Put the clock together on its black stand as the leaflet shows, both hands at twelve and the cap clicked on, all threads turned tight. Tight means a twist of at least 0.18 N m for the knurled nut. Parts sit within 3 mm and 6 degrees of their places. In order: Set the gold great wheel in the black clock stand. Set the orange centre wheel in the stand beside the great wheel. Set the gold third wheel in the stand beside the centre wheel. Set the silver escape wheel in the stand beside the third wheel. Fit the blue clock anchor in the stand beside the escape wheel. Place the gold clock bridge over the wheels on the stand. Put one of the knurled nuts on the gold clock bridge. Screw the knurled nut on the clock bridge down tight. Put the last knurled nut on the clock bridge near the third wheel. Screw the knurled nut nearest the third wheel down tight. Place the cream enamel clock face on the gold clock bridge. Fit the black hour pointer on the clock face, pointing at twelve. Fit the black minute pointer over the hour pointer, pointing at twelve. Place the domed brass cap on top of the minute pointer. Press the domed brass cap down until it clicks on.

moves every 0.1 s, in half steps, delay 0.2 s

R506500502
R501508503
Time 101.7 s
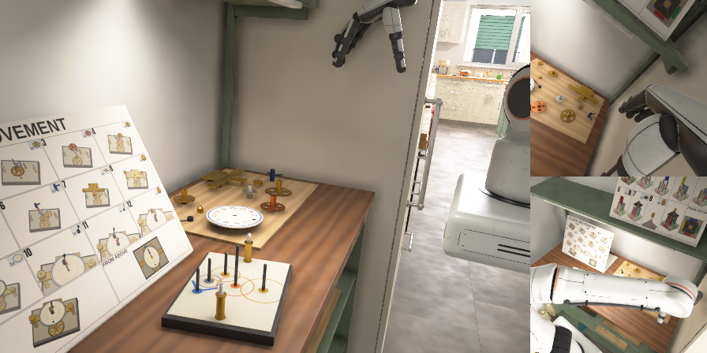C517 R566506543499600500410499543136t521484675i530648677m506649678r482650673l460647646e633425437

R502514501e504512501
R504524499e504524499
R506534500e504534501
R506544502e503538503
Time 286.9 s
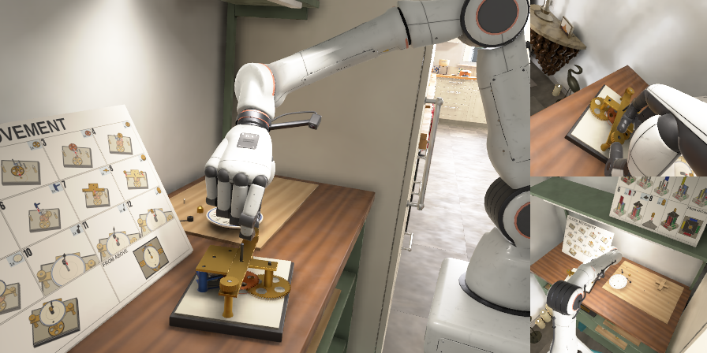C517 R499581428498600492487491401009t524544654i525587657m509563592r486560582l469559574e599481451

R505500504500544500500t502506498r500501498l500500499
R505500504499564502500m500501498
R504500506499578502500l500501499
R507498505499582502500r500501499
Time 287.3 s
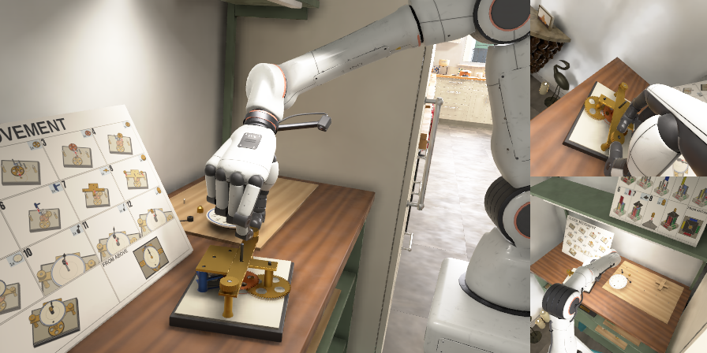C517 R499581429497600493467492406009t525545654i526587657m509563591r486561581l469559573e604479451

R507500505501576503500t500505498i500494497
R506500502501564504500l501500499
R506498502501548504500
R506500502501538503500
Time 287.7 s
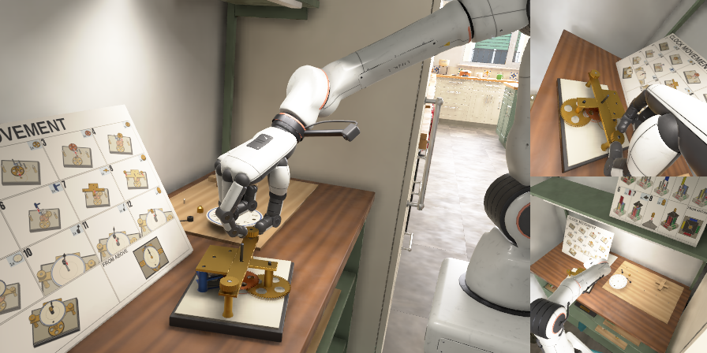C517 R499581429494600495421493439009t525545654i525586656m509564589r486561580l469560573e622475447

R506500502501536503500
R506500502501534503500
R506500502502532501500
R504500501500528500500
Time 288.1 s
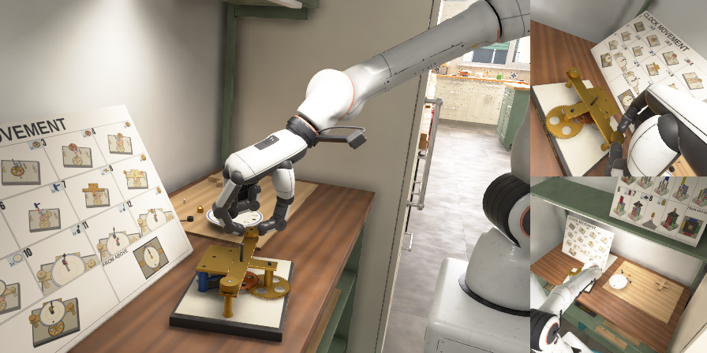C517 R499581429492600498406492466009t525545654i525586656m509564589r486561580l469560572e631475446

R505500504499524502500
R505500504501524503500
R506500502502524501500
R506500502500524500500
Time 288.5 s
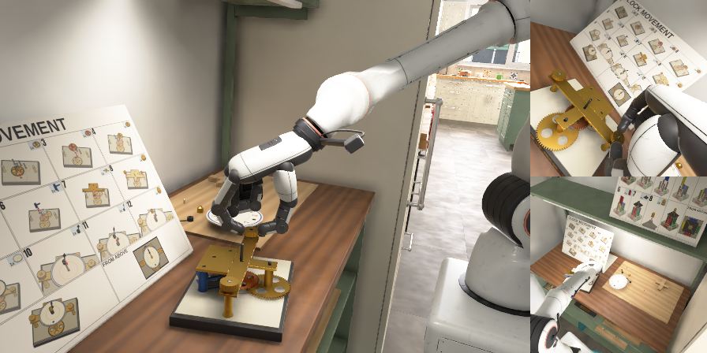C517 R499581430492600499401492486009t525545654i525586656m509564589r486561580l469560572e635475446

R505500504500524500500
R505500504501526498500
R506500502501530498500
R506500502500534500500
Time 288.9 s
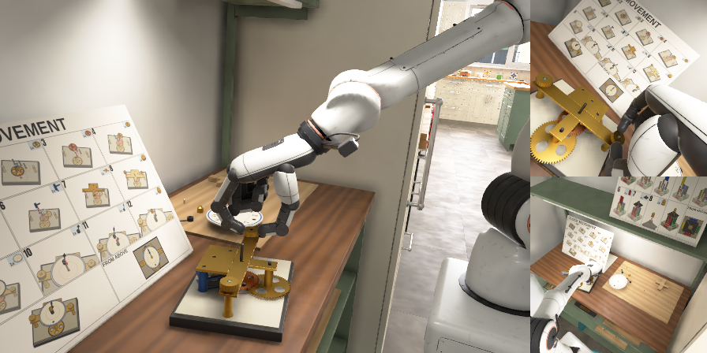C517 R499581430492600500400492504009t524545654i525586656m509564589r486561580l469560572e636475446

R506500502502536501500
R506500502503536499500
R504500501503538499500
R504500501500544500500
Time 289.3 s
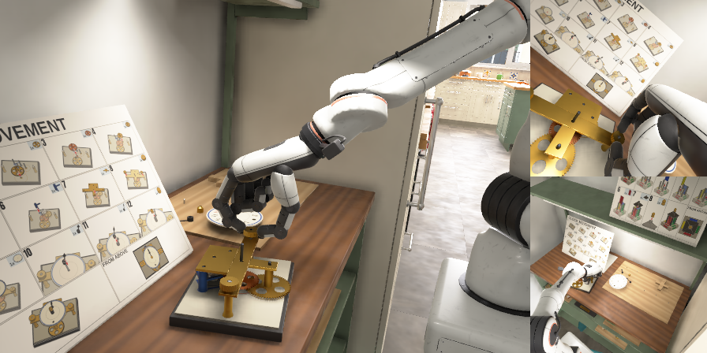C517 R499581430492600502405492529009t525545654i525586656m509564589r486561580l469560572e635475447

R504500501500534500500t500503499i500497499
R504500501503516499500t500500499i500501500
Rt500499500
Rt501498500i500502500
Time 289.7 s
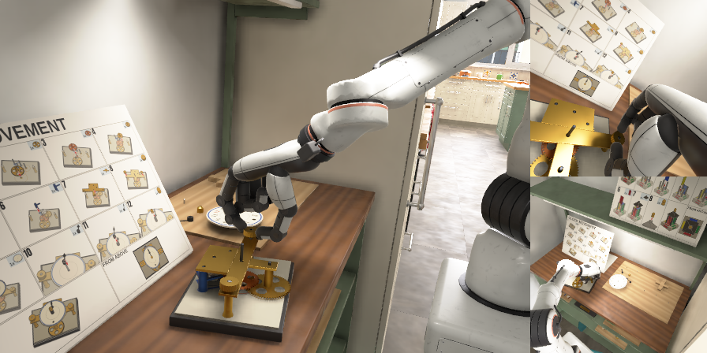C517 R499581430492600504415491553010t524544654i525586657m509564589r486561580l469560572e630475446

Rt501498500i500502500
Rt500497500i499503500
Rt500497500i500503500
Rt500499500i500503500m500498506r500497504l501498504
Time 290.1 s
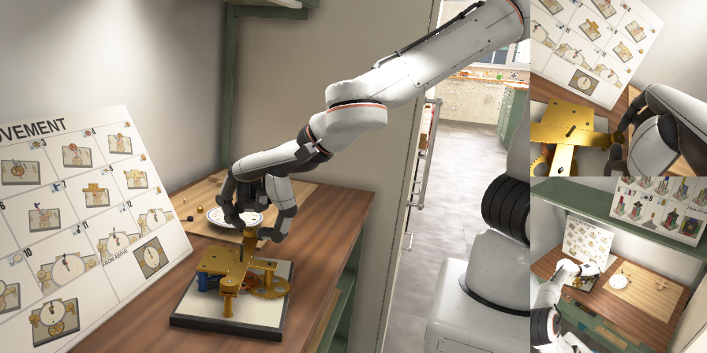C517 R499581430493600505416492553014t525542654i525589657m509564589r486561580l469560572e629475445

Ri500502500m500499508r500498504l500498504
Rm500500508r500497509l501497508
Rm500500508l500499505
Rm500499507r500500505
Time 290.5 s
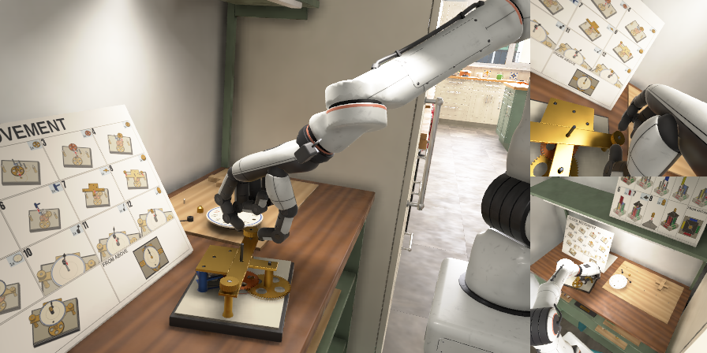C517 R499581430493600505416492553016t524540654i525593657m509563596r486559584l469557576e629475445

Rm500499506r500500503l500500502
Rr500500503l501500502
Rr500500503l501500502
Rr500499502l501500502
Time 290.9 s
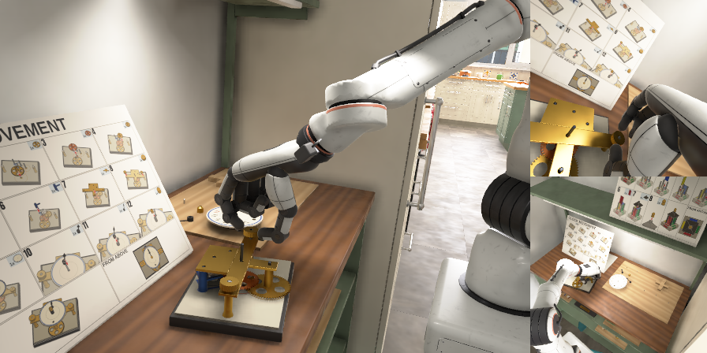C517 R499581430493600505416492553016t524540654i525593657m509562605r486558591l469556581e629475445

Rr500499502l500500502
R505500504l500499502
hold
hold
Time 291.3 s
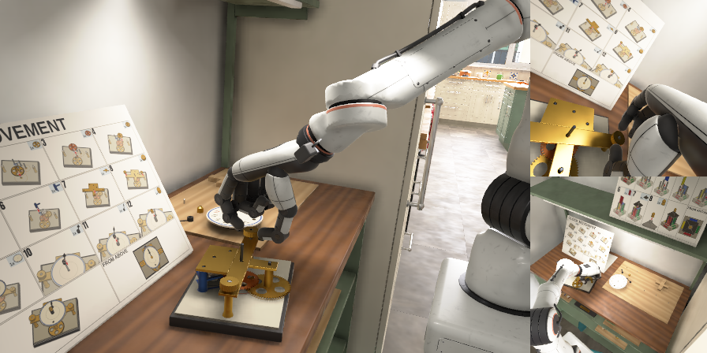C517 R499581430493600505416492553016t524540654i525593657m509562605r486557594l469556584e629475445

R506500502
R518502502496500499500
R530504504
R532502507496500499500
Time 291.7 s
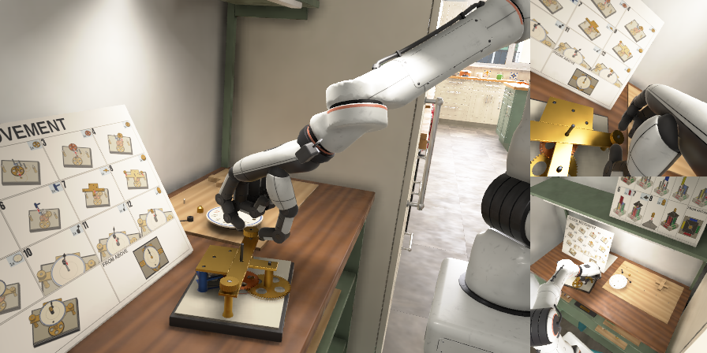C517 R500581430494600505415492553016t524540654i525593657m509562605r486557594l469555585e629475445

R525500509
R505500517
R483500524i500498499
R469500523
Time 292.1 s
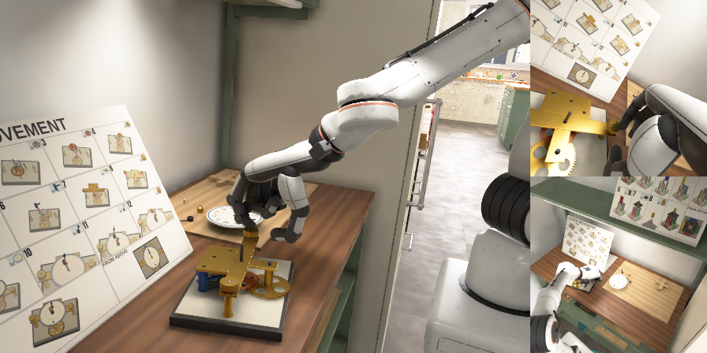C517 R505581432494600503415494553016t524540654i524594657m509562605r486557594l469555585e634475447

R466500518
R481498500
R499498485
R502498477t501502500
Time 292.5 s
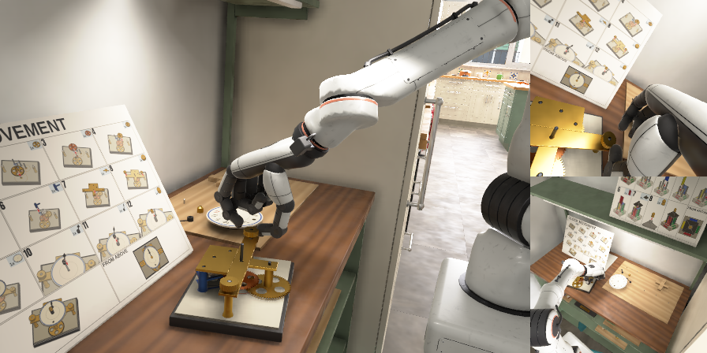C517 R499581435495600502415495553018t524539654i524593656m509562605r486557594l469555585e629475446

R497500478t503502500
R491498478
R485498482t505504500
R479500486
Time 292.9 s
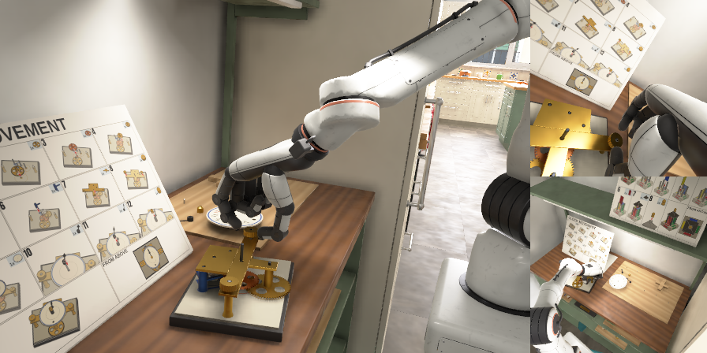C517 R498581432495600503415494553019t521538655i524593656m509562605r486557594l469555585e628475445

R482500491t503507499
R501500485t501507499
R524498479
R539498480t499502499
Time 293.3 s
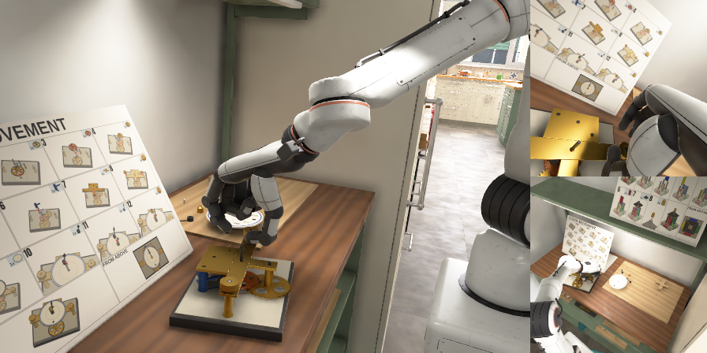C517 R494581428495600503415494553017t526540655i524593656m509562605r486557594l469555585e623475443

R539500484500500500500t498498500
R525500500t498497500
R509500516
R508502524
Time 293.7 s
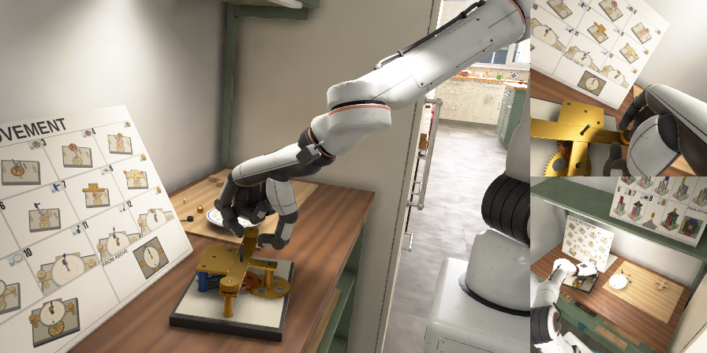C517 R500581424494600503416493553013t526543654i524593656m509562605r486557594l469555585e628475445

R512502527
R517500525
R522500521i500496499
R526502516
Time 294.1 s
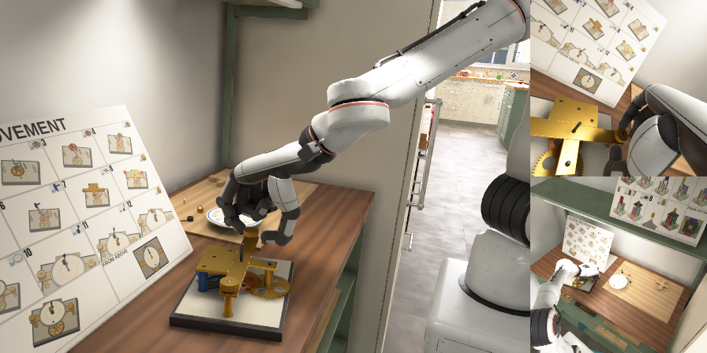C517 R501581428495600503415494553017t524541654i524595657m509562605r486557594l469555585e629475446

R523502512
R505500517i501495499
R483498524
R468498525i500499500
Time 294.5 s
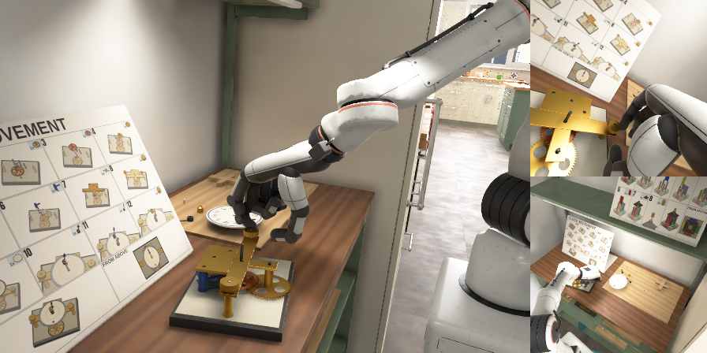C517 R505581432495600503416494553016t524540655i524593656m509562605r486557594l469555585e634475447

R468500518i500502500
R481500500
R498500487
R501498479
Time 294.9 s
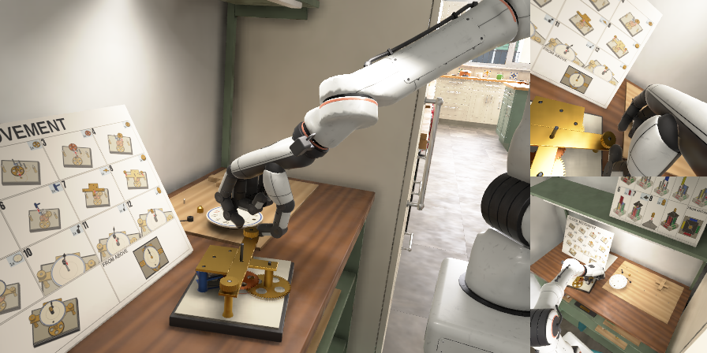C517 R499581435496600503415495553017t524539655i525592656m509562605r486557594l469555585e629475446

R496500475
R489500477t504502500
R485498482
R481498489t504506499
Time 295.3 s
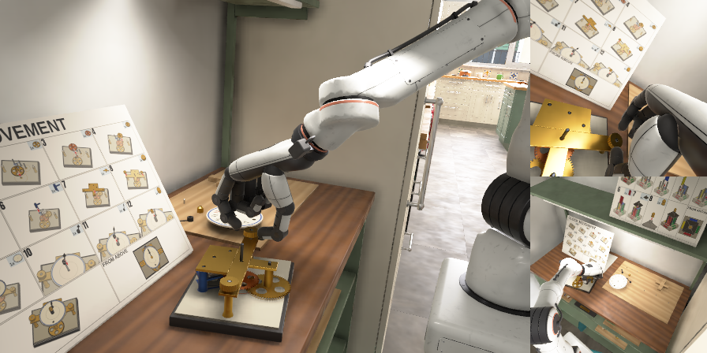C517 R498581431495600503415494553019t521537655i525593656m509562605r486557594l469555585e628475445

R482498491t503507498
R501500485t502508498
R524498479
R540498478t499502499
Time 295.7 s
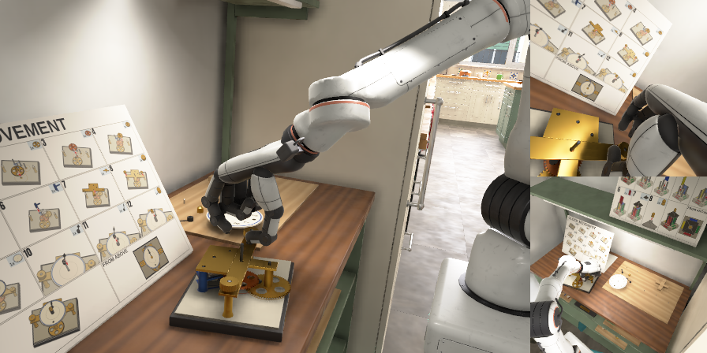C517 R494581428495600503415494553017t526539655i525593656m509562605r486557594l469555585e623475443

R539500484t498498500
R525502500t498497501
R509500516i499500500
R508500526
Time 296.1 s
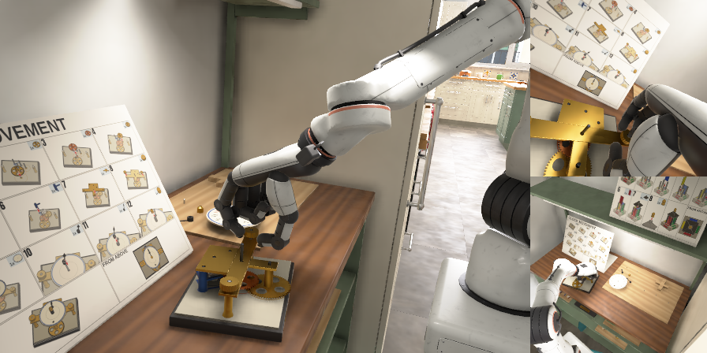C517 R501581424494600503415493553015t525542654i525594657m509562605r486557594l469555585e627475445

R510500527
R510502519i500497500
Ri500496499
hold
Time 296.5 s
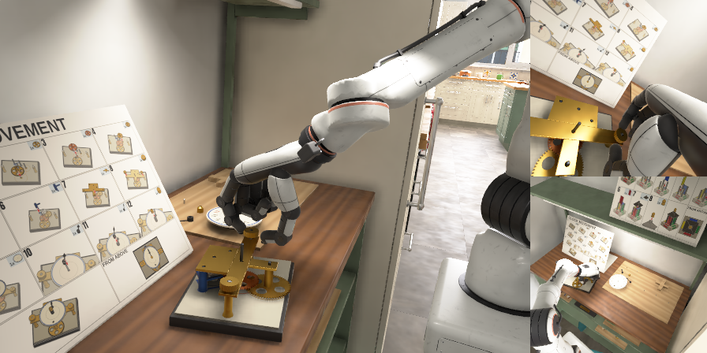C517 R501581428495600503415494553017t525541655i524595657m509562605r486557594l469555585e629475445

Ri500496499
R508500503
R514502509i500495499
R521502514
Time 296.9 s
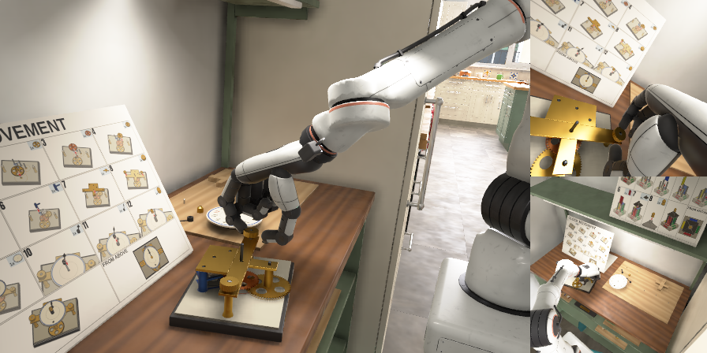C517 R501581429495600503415494553017t525541655i524595657m509562605r486557594l469555585e630475446

R525502513i501494498
R523500512
R505500517
R483500524i501496498
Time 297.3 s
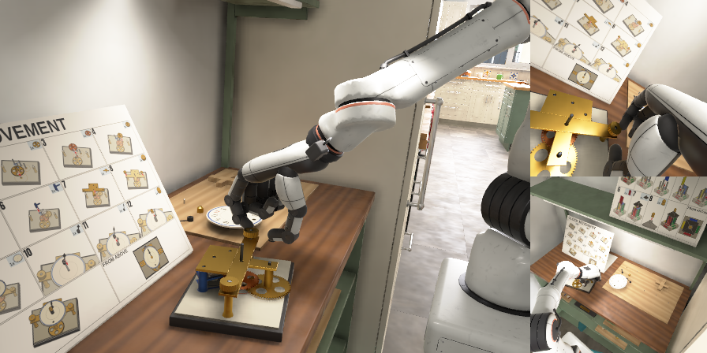C517 R505581431495600503416494553016t525541655i524594657m509562605r486557594l469555585e633475447

R468500525i500499500
R468500518i499502501
R481498500i499503501
R496500486
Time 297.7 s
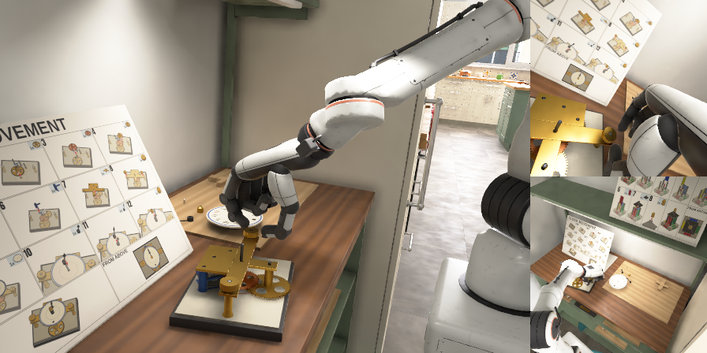C517 R501581434495600503415494553014t525541655i525590655m509562605r486557594l469555585e631475446

R499498478
R497498478
R491498478t504503499
R485500482
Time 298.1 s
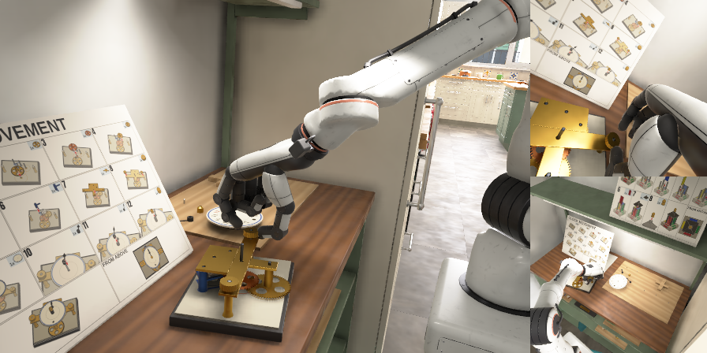C517 R499581433495600503415494553018t521538655i524592656m509562605r486557594l469555585e628475445

R481500487t504506498
R482498490t503507498
R501498485t502507498
R522498480t500506499
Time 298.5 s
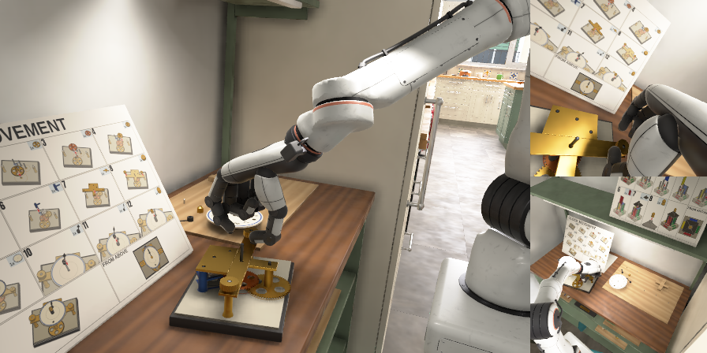C517 R495581428495600503415494553019t525538655i524593656m509562605r486557594l469555585e624475444

R539498480t499501500
R539500484t498498501
R525500500t498497501
R509502516
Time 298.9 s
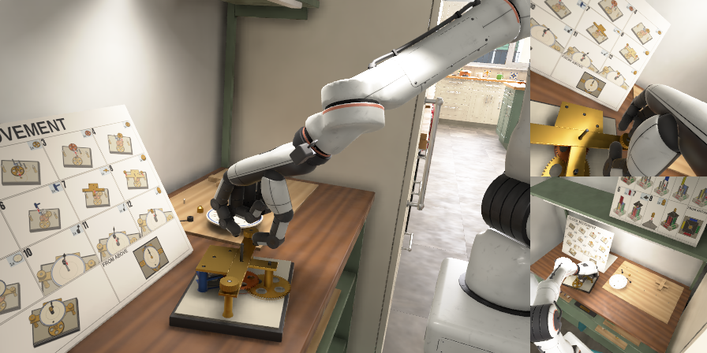C517 R499581425494600503416494553013t526543654i524593656m509562605r486557594l469555585e626475444

R508502526
R513502528t500499500
R519502526i500497499
R522502521
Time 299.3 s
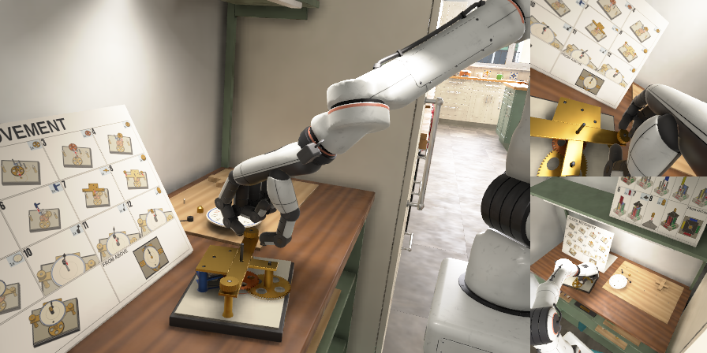C517 R501581427495600503415494553017t524541655i524595657m509562605r486557594l469555585e629475445

R526502516i501495499
R523500512
R505500517i501495498
R481498523
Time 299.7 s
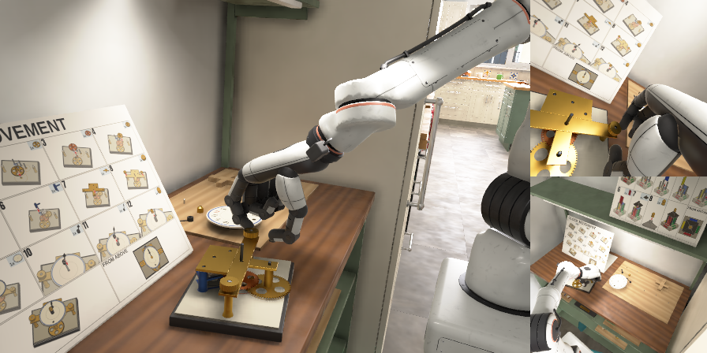C517 R505581431495600503415494553017t524540655i524594657m509562605r486557594l469555585e633475447

R468498525i500500499
R468500518i499502501
R483500500
R498500487
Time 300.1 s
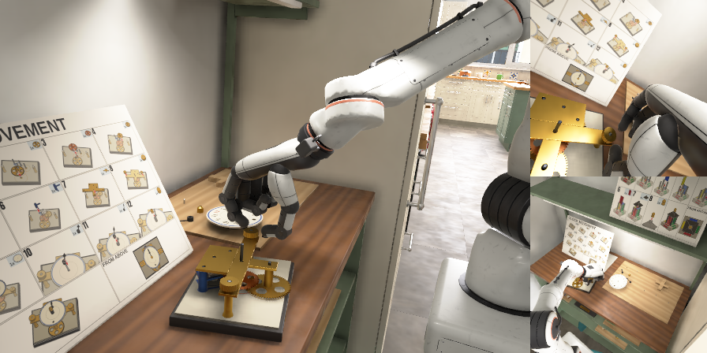C517 R500581435495600503415495553015t524540655i525591655m509562605r486557594l469555585e631475446

R501498479t501502500i500501500
R495500477t502502500
R490498480t503502500
R485498482t504504499
